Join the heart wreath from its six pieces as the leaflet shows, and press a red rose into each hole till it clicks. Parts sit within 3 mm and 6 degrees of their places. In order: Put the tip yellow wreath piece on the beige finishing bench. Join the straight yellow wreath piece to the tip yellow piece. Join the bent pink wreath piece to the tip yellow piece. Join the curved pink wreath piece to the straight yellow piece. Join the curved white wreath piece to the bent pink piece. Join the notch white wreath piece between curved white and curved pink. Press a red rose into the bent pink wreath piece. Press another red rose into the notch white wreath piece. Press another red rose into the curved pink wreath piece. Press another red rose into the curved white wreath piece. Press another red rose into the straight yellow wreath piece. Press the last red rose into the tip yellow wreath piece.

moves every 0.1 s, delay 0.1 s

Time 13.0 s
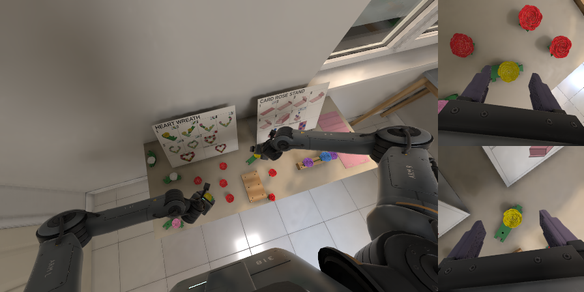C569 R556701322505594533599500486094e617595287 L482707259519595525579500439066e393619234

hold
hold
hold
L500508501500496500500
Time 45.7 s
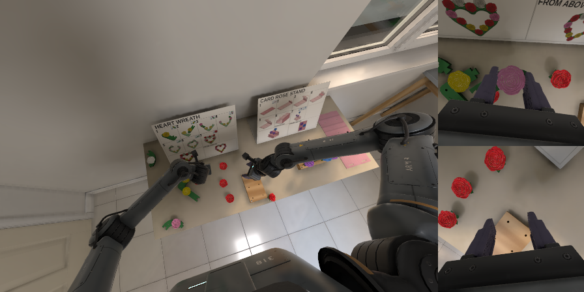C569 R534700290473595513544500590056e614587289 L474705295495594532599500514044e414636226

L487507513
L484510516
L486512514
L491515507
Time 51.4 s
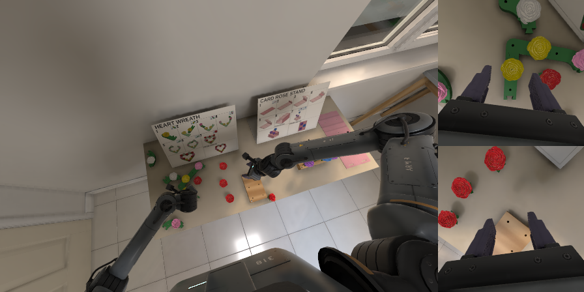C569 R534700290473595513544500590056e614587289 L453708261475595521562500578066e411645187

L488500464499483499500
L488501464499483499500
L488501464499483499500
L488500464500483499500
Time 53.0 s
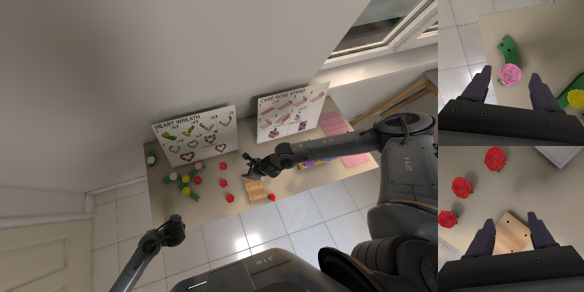C569 R534700290473595513544500590056e614587289 L441709226472596502508500600066e406635156

L500521501
L500520501
L500514500
L500507499
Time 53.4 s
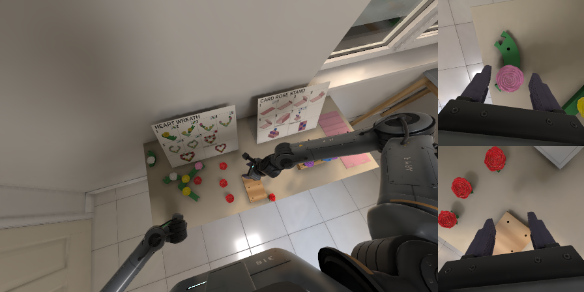C569 R534700290473595513544500590056e614587289 L441717226471596502507500600066e400635165

L500503499
hold
hold
hold
L501500500500500500460
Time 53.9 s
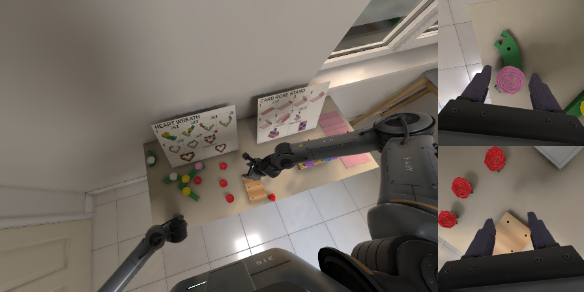C569 R534700290473595513544500590056e614587289 L441719226472596502507500600066e399635167

L500500500500500500460
L500500500500500500460
hold
hold
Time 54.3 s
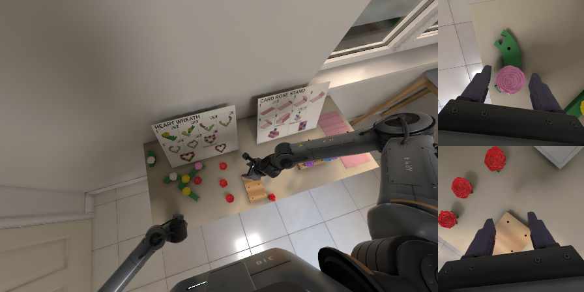C569 R534700290473595513544500590056e614587289 L441719226472596502507500600060e399635167

L500500500500500500460
L500500500500500500490
L500500500500500500490
L500499500500500500490
L500494500
L500490500500501500500
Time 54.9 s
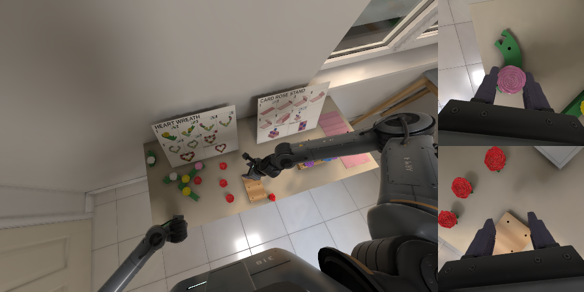C569 R534700290473595513544500590056e614587289 L441719226472596502507500600043e399635167

L500490500500507500500
L500492502500514500500
L500493503500517500500
L501494502500517500500
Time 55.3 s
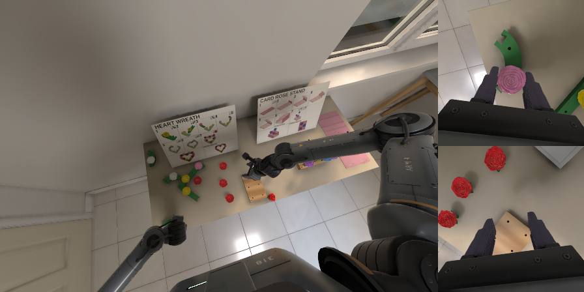C569 R534700290473595513544500590056e614587289 L441714226472596505518500598043e398633166

L502494501500517500500
L502494502500518500500
L502494502500518500500
L502494502499517500500
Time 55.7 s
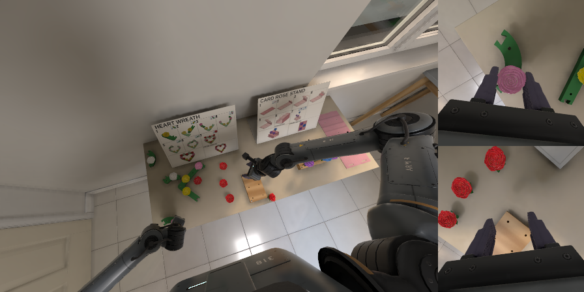C569 R534700290473595513544500590056e614587289 L442712227474596513544499590043e389629176

L503495502499517500500
L504495502500518500500
L503494504500518500500
L503495504500517499500
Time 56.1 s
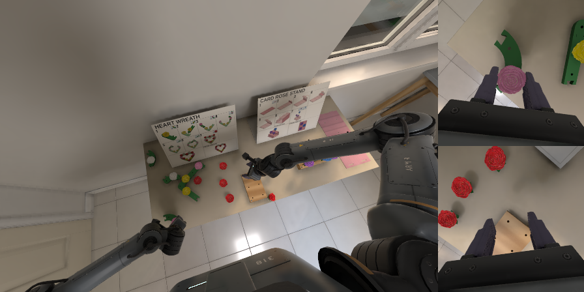C569 R534700290473595513544500590056e614587289 L443709228478596519567500574043e381622189

L505496502500517499500
L504496504500518500500
L505497503499518500500
L506497503499518500500
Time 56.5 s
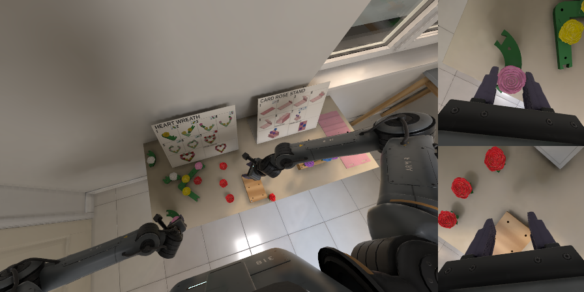C569 R534700290473595513544500590056e614587289 L445707230485596525584500554043e376613204

L506497503500518500500
L505497504500517500500
L506498504500517500500
L506499503500518500500e500488515
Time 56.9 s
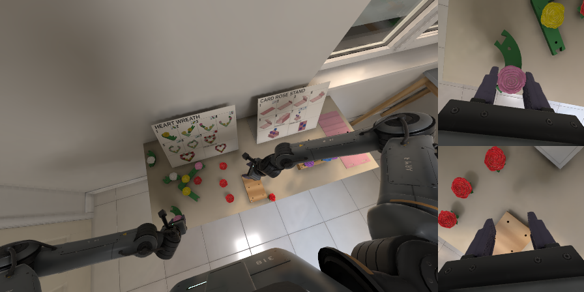C569 R534700290473595513544500590056e614587289 L447705232492596527596500529043e375607215

L506498504500518500500e498491506
L506498504500517500500e497495500
L507499504500517499500e497496498
L507500504500518499500e497497496
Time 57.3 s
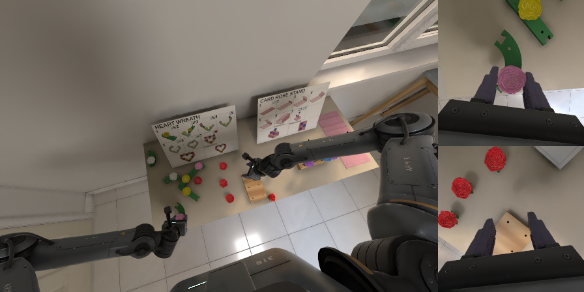C569 R534700290473595513544500590056e614588289 L450705233499596529600500502043e375603219

L506500505500518500500e498499495
L506500504500518500500e498500494
L507500503500517500500e497500494
L507500503500517500500e497501493
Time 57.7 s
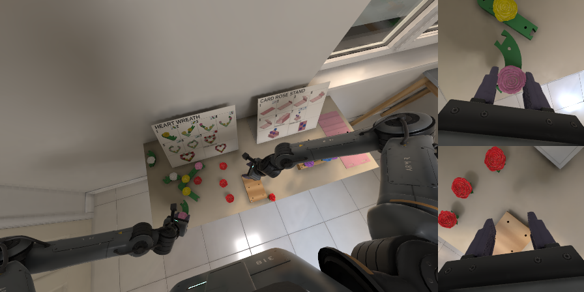C569 R534700290473595513544500590056e614588289 L453705235508596527596500474043e374602217

L506500503500518500500e498500495
L506500504500518500500e499499500
L506500504500517500500e500500501
L506500503500517500500e500501500
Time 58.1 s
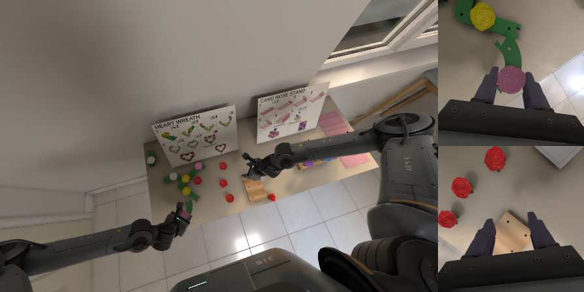C569 R534700290473595513544500590056e614588289 L456705237515596524586500448043e373603216

L506499503500518500500e501499503
L506499503500518500500
L506500504500517500500
L506500503500517500500
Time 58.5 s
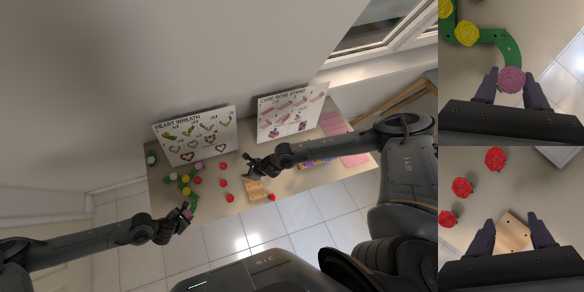C569 R534700290473595513544500590056e614588289 L459705238521596520568500427043e374602217

L506500502499518500500
L505500503499518500500
L506500503500517500500
L506500503500517500500
